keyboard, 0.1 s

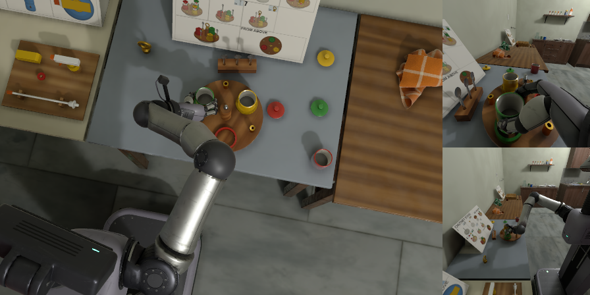R -53 1298 403, 31 71 63, 90 0 -43, 48, tips 13 8 105, 20 69 105, 6 68 105, -8 36 47. Base. Camera 1411, 0 98 20, 100 0 0

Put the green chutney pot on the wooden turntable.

> f4 x15
